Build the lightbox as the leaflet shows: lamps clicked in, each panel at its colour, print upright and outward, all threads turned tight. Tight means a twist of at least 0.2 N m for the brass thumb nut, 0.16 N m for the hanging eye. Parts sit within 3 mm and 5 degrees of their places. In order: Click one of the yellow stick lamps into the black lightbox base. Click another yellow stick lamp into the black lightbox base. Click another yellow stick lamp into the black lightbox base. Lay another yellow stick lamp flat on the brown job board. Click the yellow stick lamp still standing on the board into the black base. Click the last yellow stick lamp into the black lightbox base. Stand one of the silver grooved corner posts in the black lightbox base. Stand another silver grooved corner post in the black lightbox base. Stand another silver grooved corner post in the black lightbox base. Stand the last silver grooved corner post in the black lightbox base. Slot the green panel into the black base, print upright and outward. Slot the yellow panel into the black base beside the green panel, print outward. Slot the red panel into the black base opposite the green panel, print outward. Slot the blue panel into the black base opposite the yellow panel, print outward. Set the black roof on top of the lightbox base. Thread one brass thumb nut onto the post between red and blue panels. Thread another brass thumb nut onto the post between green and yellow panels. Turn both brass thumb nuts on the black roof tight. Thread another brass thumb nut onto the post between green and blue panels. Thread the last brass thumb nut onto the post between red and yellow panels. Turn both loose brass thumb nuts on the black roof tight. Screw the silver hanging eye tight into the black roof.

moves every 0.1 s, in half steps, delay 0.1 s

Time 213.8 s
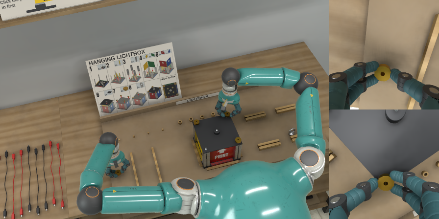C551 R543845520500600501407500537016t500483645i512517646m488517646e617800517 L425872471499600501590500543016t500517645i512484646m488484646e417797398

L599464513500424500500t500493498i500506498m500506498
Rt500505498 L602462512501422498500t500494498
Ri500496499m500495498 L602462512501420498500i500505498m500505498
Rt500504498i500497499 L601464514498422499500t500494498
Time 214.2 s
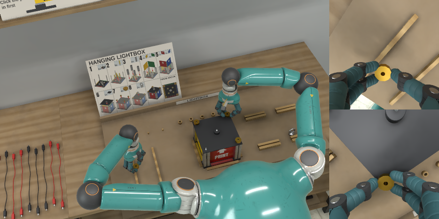C551 R543845520500600501407500537017t500483645i512517646m488517646e617800517 L447864474499600502553499585016t500517645i512484646m488484646e416798405

Rt500504499m500496498 L603462515498420499500t500495498m500504498
L601462514499420497500i500504499e499508583
Rt500506498i500496499m500495498 L601462511501420498500m500504499
Rt500507498i500495499 L602462512500422500500t500493498i500505499
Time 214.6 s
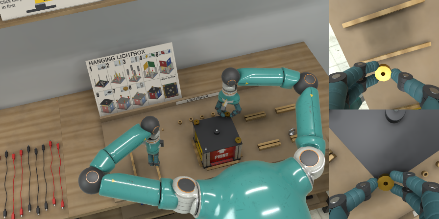C551 R543845520501600501407500537017t500483645i512517646m488517646e617800517 L469856476500600501497499600017t500518645i512484646m488484646e415800423

Rm500494499 L602464512498420499500i500506498m500505499
Rt500506498 L599464513498420499500
L601462514499420497500t500494498e549474604
L601464514501422498500t500495498i500505498m500505498e559464596
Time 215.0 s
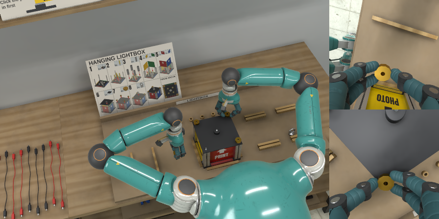C551 R543845520501600501407500537016t500483645i512517646m488517646e617800517 L491848479500600501443500582016t500517645i512484646m488484647e423797448

Rt500504498i500497499m500495498 L599464513500422500500i500504498m500504498e569458588
Rm500496498 L598468512498424499500t500496499i500504499m500504499
Rt500503499 L584472511499434497500t500495498i500503499m500503499
Rt500504499 L563480507501450498500t500494498i500504499m500504499
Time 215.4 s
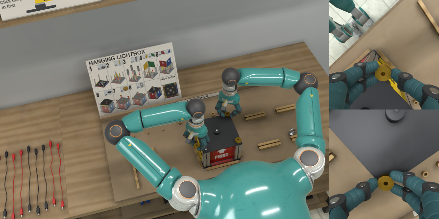C551 R543845520500600501407500537017t500483645i512517646m488517646e617800517 L512841481500600500409500541017t500518645i512484646m488484646e439789464

Rt500507498i500495498m500494498 L539488505501468498500
Ri500494498
Rm500493498
hold
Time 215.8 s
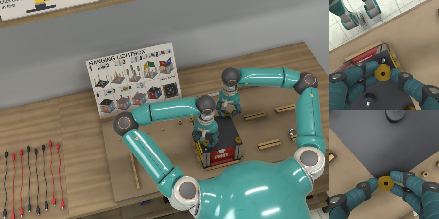C551 R543845520500600501407500537016t500483645i512517646m488517646e617800517 L517839481501600501404501528017t500517645i512484646m488484646e443787467

Ri500495499m500494498
Rt500506498 L501502498
L500508493
L499512490
L500514493
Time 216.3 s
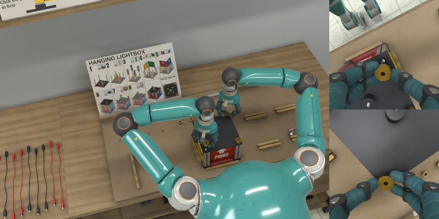C551 R543845520500600501407500537016t500483645i512517646m488517646e617800517 L517841480501600501404501528017t500517645i512484646m488484646e442787467

L499516497
Rm500495499 L499516497
L501516498
Rt500505499 L500516500
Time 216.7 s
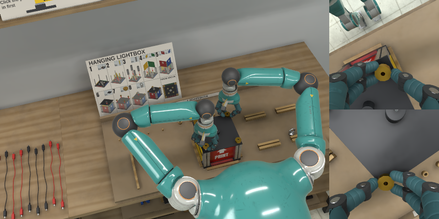C551 R543845520500600501407500537016t500483645i512517646m488517646e617800517 L517844480501600501404501528017t500517645i512484646m488484646e442789468

Rt500505498 L500512500
hold
Ri500496499
Rt500504499
hold
R501502498500512500500t500505499 L500502500500512500500
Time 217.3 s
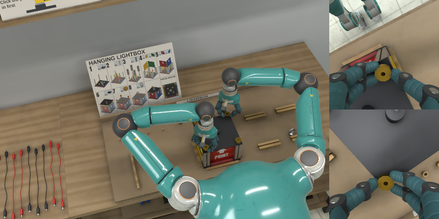C551 R543845520500600501407500537017t500483645i512517646m488517646e617800517 L517846480501600501404501528016t500518645i512484646m488484646e442789468

R499502497500532500500 L500502500499532502500
R499502497500562500500e500484496 L500502500501562503500
R499502497500594500500t500504498i500497499m500496498 L500502500502596501500
R499502497500612500500t500503499i500498500m500496499 L500502500500616500500
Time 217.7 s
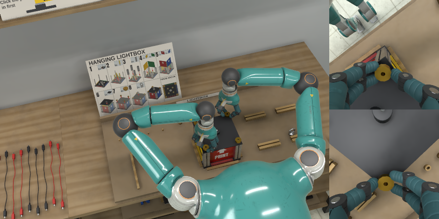C551 R543845520500600501418500558016t500483646i512516646m488517646e617798517 L517846480501600501413500550016t500518645i512484646m488484646e442791469

R498502499499616502500t500502499m500496499 L502502501499618502500e505522515
R498500499499618502500i500497499m500495499 L502502501501620503500
R498500499500618500500t500503499e500478493 L502502501500622500500
R497502501500618500500 L500502500500620500500
